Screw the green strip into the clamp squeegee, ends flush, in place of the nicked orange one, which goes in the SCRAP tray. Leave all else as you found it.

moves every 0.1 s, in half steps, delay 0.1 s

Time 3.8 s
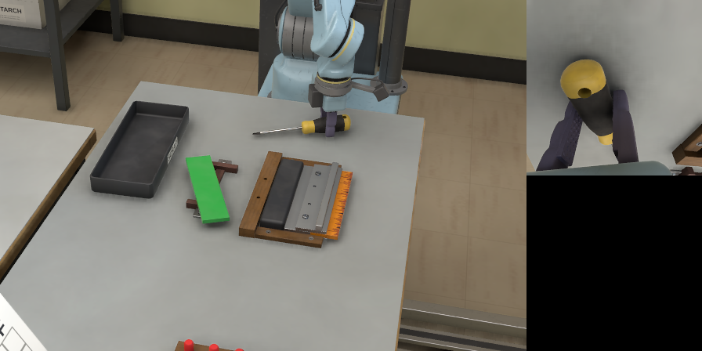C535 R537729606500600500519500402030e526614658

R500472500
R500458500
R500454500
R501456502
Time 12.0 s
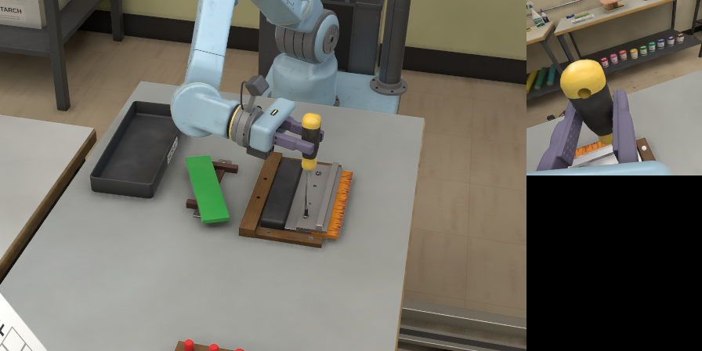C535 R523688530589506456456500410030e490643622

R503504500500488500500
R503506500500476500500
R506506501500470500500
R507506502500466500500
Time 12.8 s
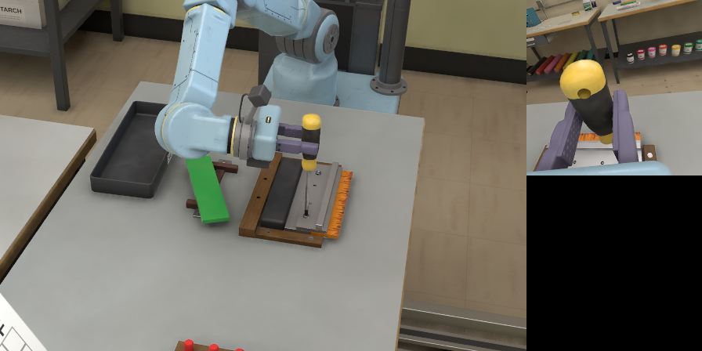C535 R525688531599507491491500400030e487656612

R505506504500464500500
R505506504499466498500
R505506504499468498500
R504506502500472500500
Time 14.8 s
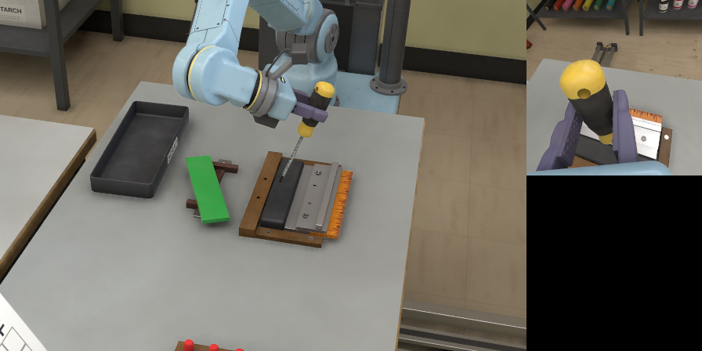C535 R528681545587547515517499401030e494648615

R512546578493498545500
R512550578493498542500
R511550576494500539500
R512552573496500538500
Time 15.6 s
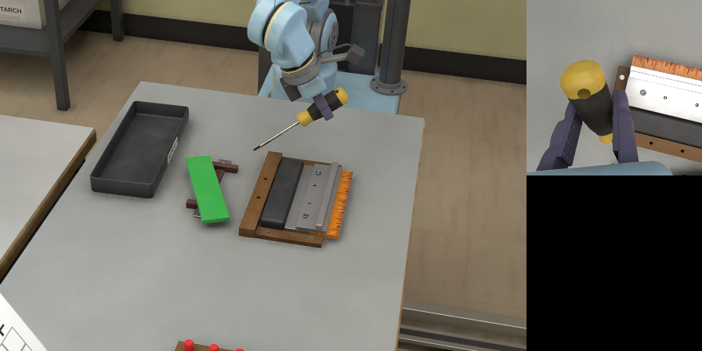C535 R533702579544589508518500402030e515620646

R509548573494498536500
R510548575493498538500
R511546576493500538500
R511546569494500536500
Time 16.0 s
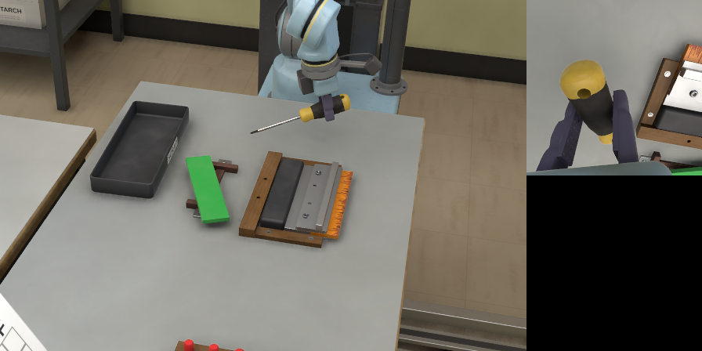C535 R535713595517598503519499402030e524614658

R507550554496500528500
R504552536497500520500
R503544518
R502534506
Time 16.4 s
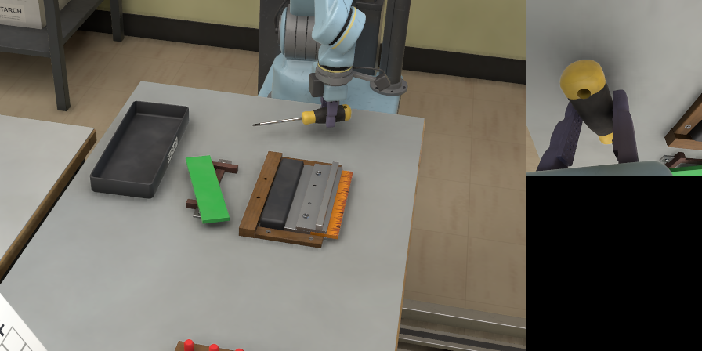C535 R537724606499600499519500402030e529613663

R500524500
R500516500500500500516
hold
hold
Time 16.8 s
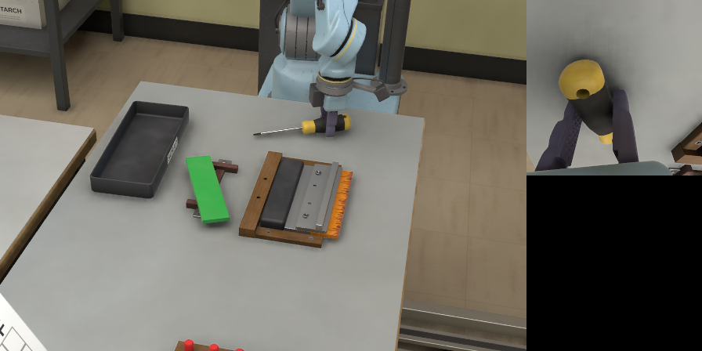C535 R537729606498600500519500402040e529614658

hold
hold
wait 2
R501494494
R503486490
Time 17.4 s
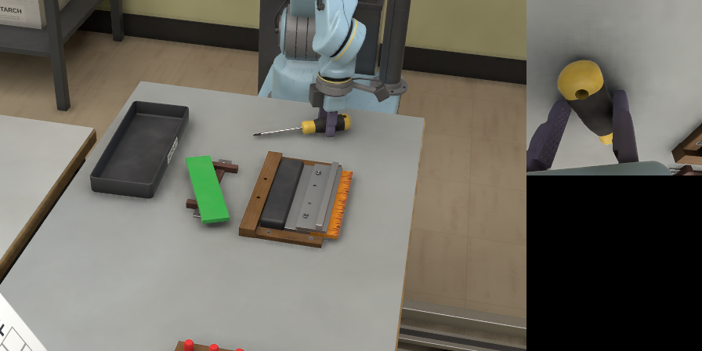C535 R537729606498600500519500402046e529614658

R502470493
R499456496500504500468
R495452486500528500500
R492458469500556500500
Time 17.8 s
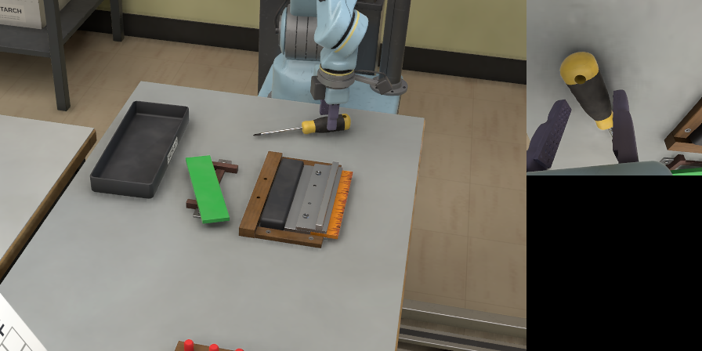C535 R537723605498600499518500402046e529613662

R489476454499582498500
R487494445497600500500
R485502442499606498500
R485500442499608498500
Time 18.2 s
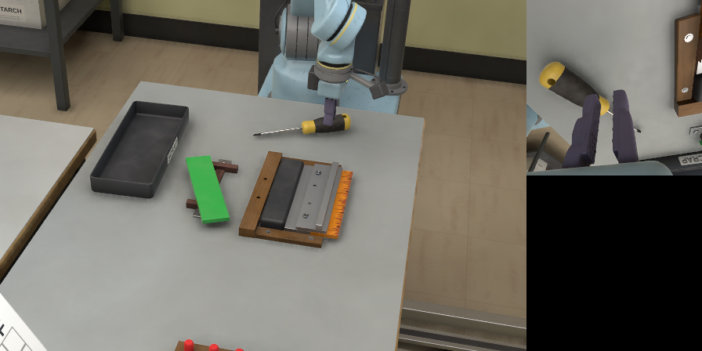C535 R535717596499600500461499408014e529614659

R484500440497610500500
R486500441498612501500
R485500442500610500500
R486502443499604498500
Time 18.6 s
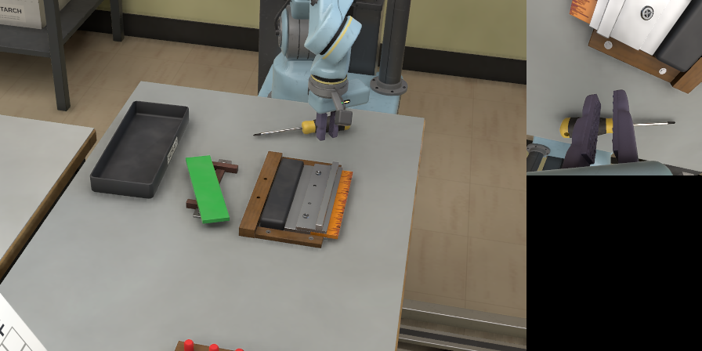C535 R531717583499600500406499466014e531618649

R490502455499582498500e524516465
R494502472500554500500e545512477
R497500482498536501500e557512483
R495500484498532501500e558516485
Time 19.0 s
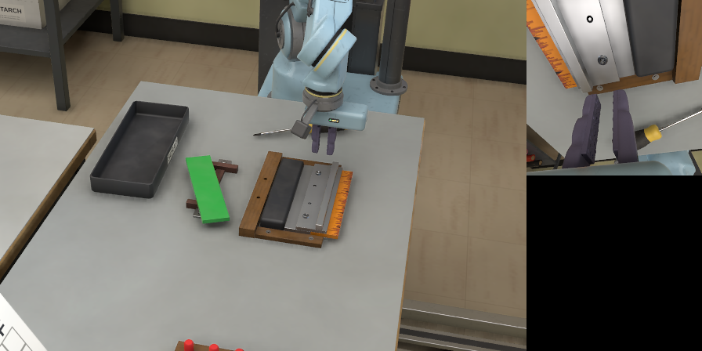C535 R529717573500600501404499527014e537621641

R495502484500532500500e559520482
R495502484500532500500e559524479
R495508484498528501500e552524477
R496524488498520501500e540526473
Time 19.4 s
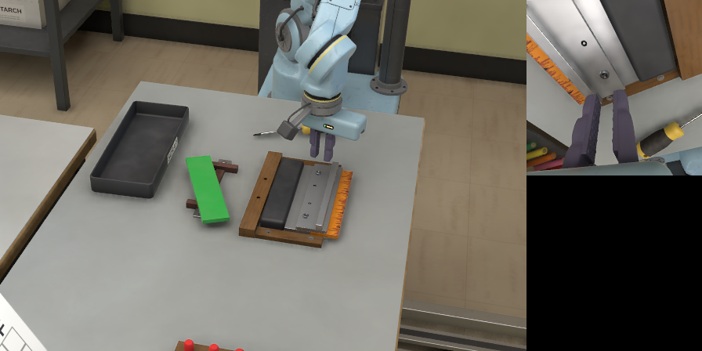C535 R528717569500600501413499550014e549625637

R497528492500514500500e526522478
hold
hold
R500500500
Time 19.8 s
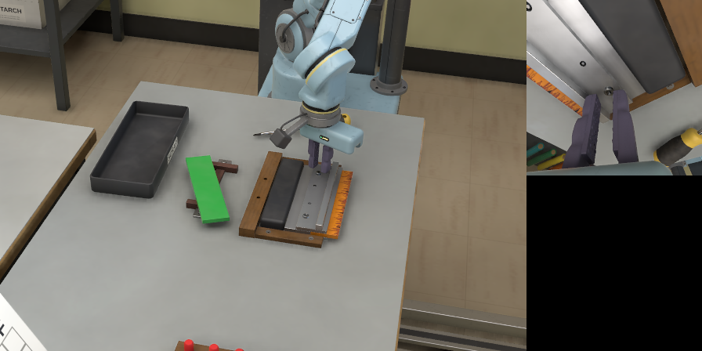C535 R528722567499600500419499559014e555630633

hold
hold
R500512500
R501522502e512510489
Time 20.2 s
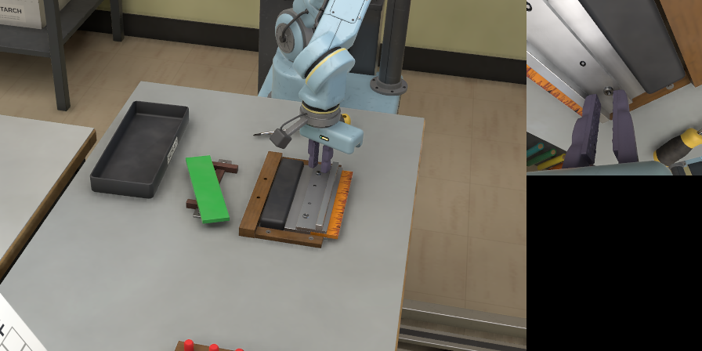C535 R528722567499600500419499559014e555630633

R500516500e517512490
R502504499500500500494e515508494
Re509504499
R502500499
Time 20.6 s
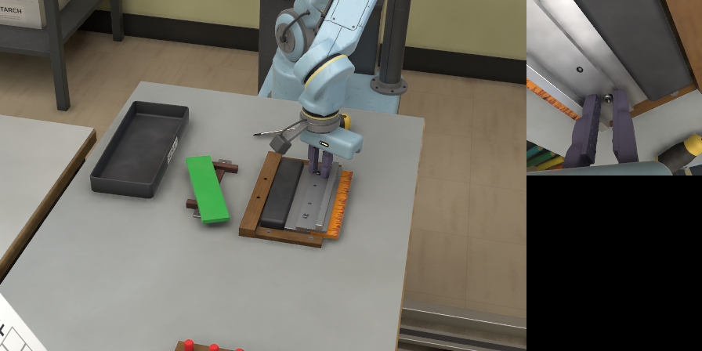C535 R528724567499600500419499559014e558632631

hold
R502500499500492500500
R500500497499452498500
R499500496499410498500
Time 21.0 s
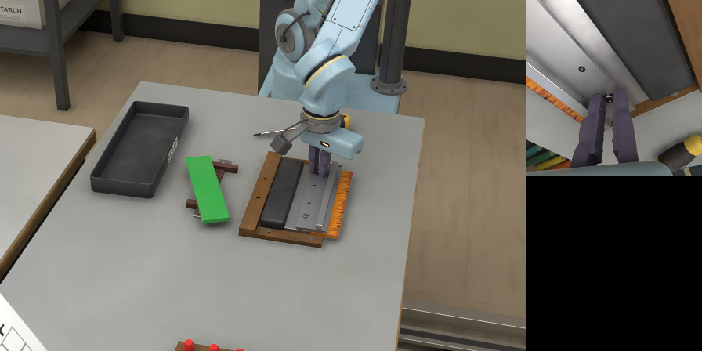C535 R528724567499600500418499557009e558632631

R498500497500392500500
R499500496500388500500
R499500496500386500500
R501500494500384500500
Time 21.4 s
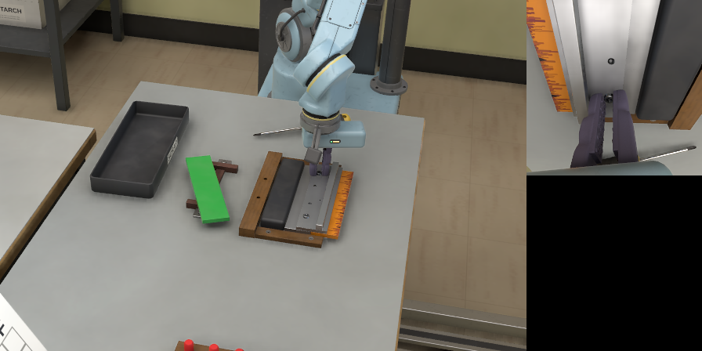C535 R528724566500600500401499485009e549629631

R502500496500386500500
R502500496500386500500
R503500498500384500500
R503500498500384500500
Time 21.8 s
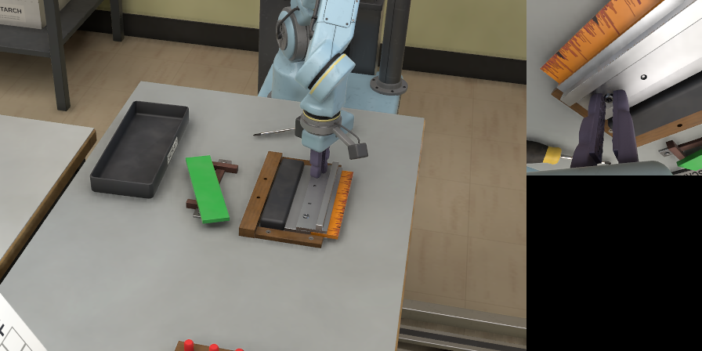C535 R528725566500600499447499415009e541627632

R504500499501384502500
R503500500501386502500
R504500502500386500500
R504500502500388500500
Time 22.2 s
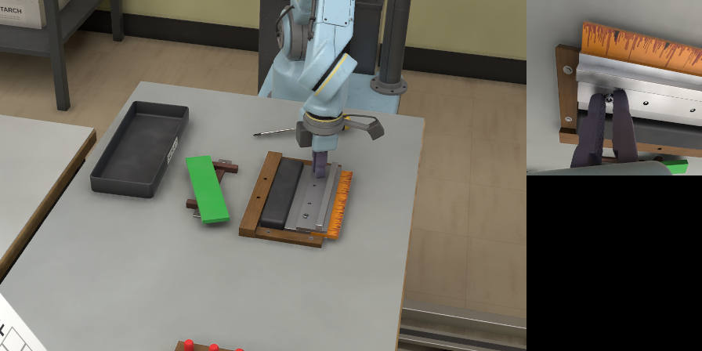C535 R529725565500600500531500405009e535626632

R504500502500386500500
R502500503500384500500
R501500504500384500500
R499500506500386500500
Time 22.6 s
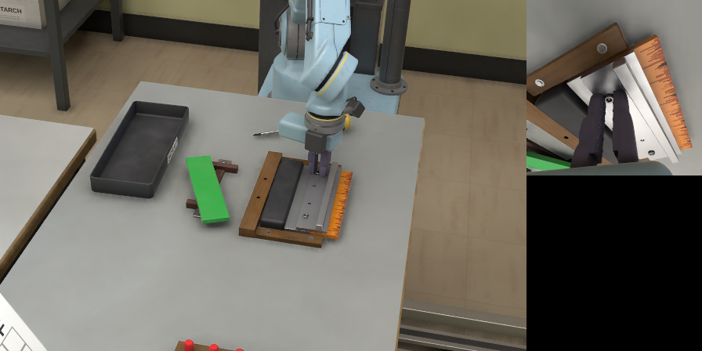C535 R530725566500600500593500462009e528625633

R498500504500390500500
R498500504500390500500
R497500502500392500500
R497500502500392500500
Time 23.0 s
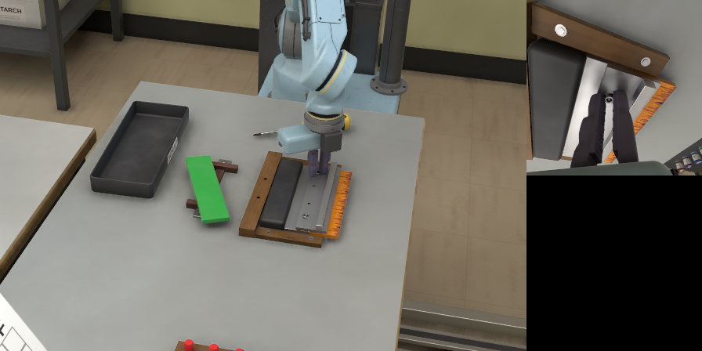C535 R530725567501600500585499553009e520625633

R497500502500390500500
R496500501500392500500e463506500
R496500501500392500500
R494500499499392498500
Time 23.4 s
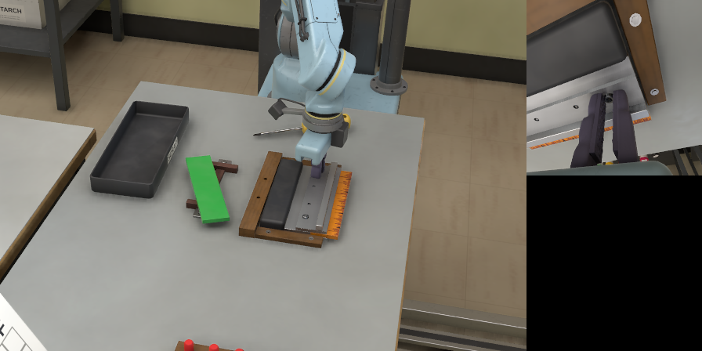C535 R529724567500600501528499596009e515626633

R496500498499390498500
R496500498500390500500
R496500498500390500500
R496500498500390500500
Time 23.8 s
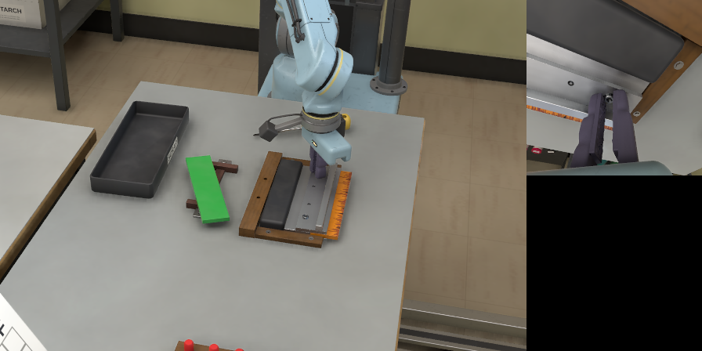C535 R528724567500600500449500586009e508628633

R498500497500414500505
R499500498500456500500
hold
hold
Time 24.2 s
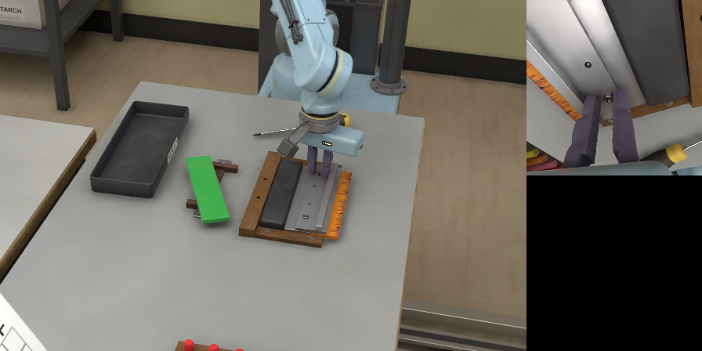C535 R528724567500600500408500540014e503630632

hold
R498500501
R496500501
hold
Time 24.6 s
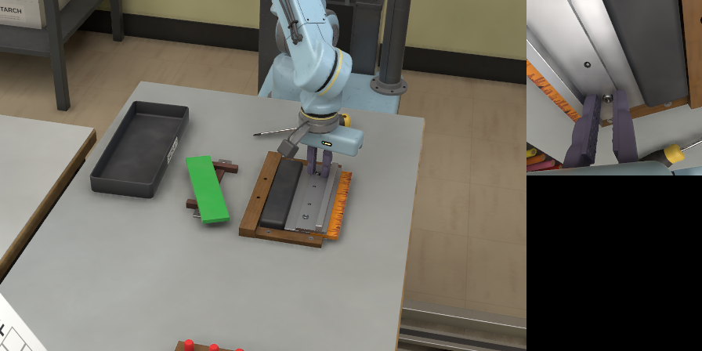C535 R527724567500600500409500540014e502630632

hold
hold
R502502503500546500500
R506502505502592499500
R508500504500606500500
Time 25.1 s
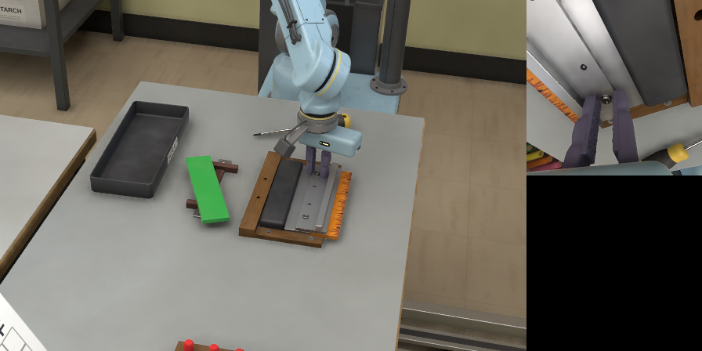C535 R527725567501600500421500561014e505629632

R505500504500610500500
R507500502500610500500
R506500501500608500500
R507500500500608500500
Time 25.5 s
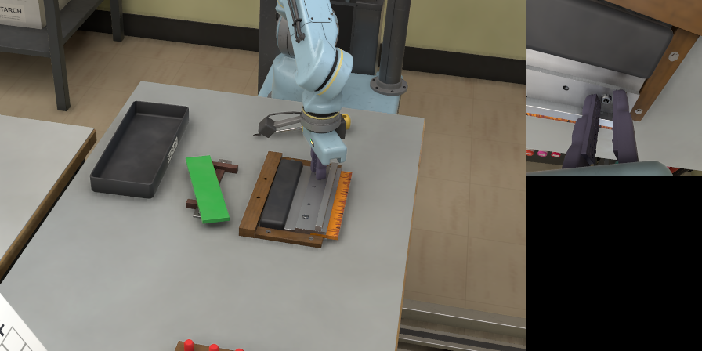C535 R529725568501600501481500598014e511627633

R506500498500608500500
R505500496500608500500
R505500496500608500500
R505500496500610500500
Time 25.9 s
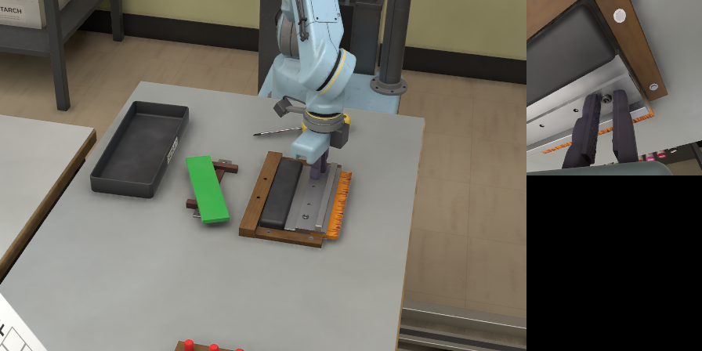C535 R530725568501600500559499581014e518626633

R505500494501608502500
R502500493501608502500
R500502493500610500500
R498500494500614500500
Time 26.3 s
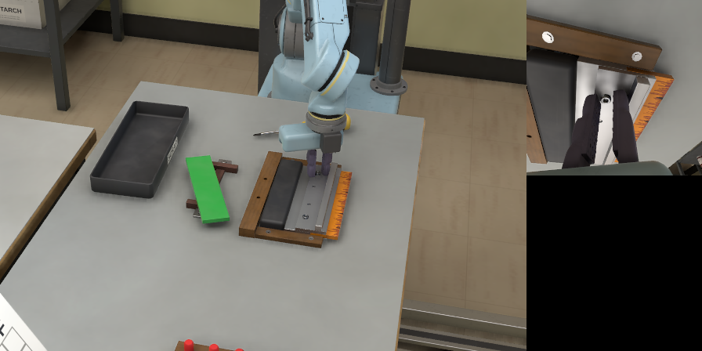C535 R531725566500600500599500511014e524625633

R498500494500614500500
R498502494500614500500
R494500495500614500500
R495500496500616500500
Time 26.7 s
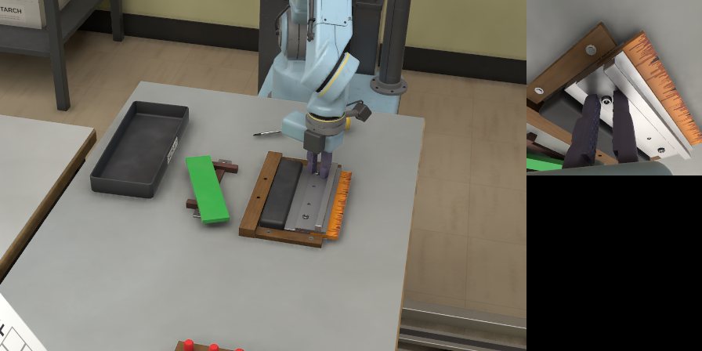C535 R530725565500600499574500432014e531626632

R493500498500614500500
R494500499500614500500
R493500500500614500500
R494500502500614500500
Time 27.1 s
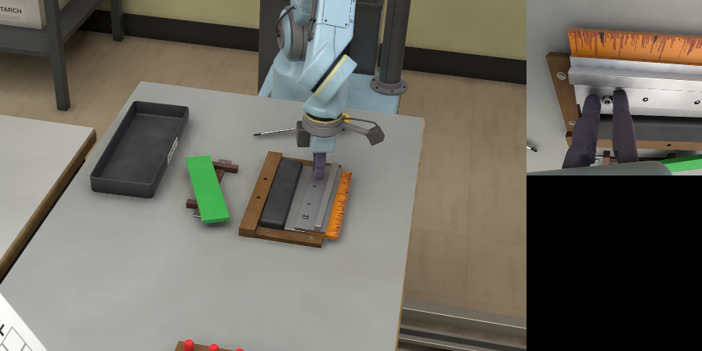C535 R529725564499600500495500400014e537627631

R494502505500612500500
R495502506500612500500
R496500505500612500500
R496500505500616500500
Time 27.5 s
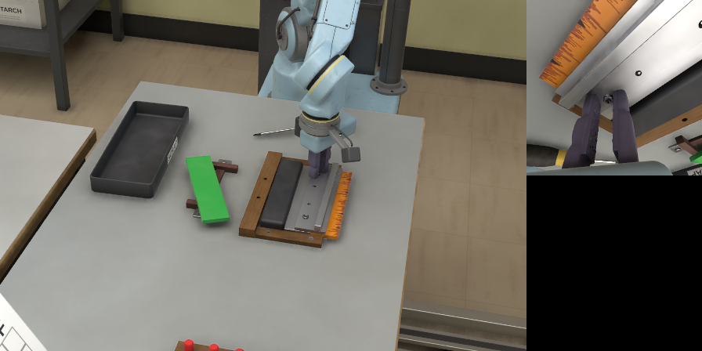C535 R527725565499600500421500438014e544628631

R499502506500616500500
R500502507500616500500
R503500508500614500500
R502500506498592501500
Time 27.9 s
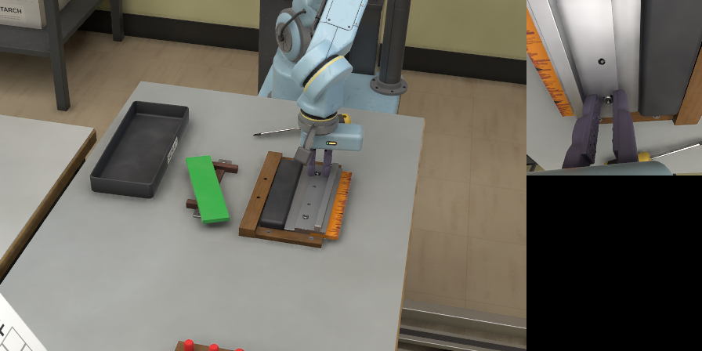C535 R527725566500600501402500521014e553630631

R504502502498548501500
R502502499500512500494
hold
hold
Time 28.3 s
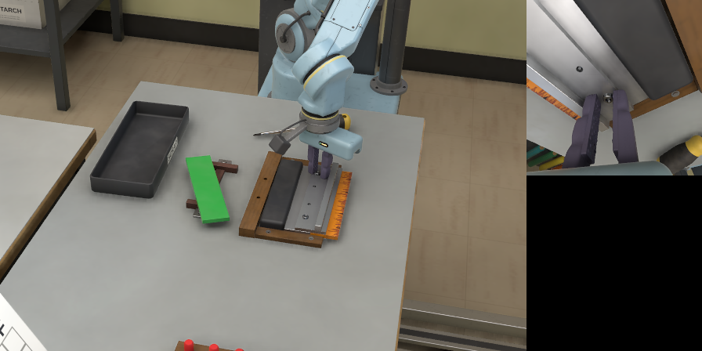C535 R527724567500600500420500560014e559632630

hold
R500500500500478500500
R500500497500432500500
R499500496500398500500
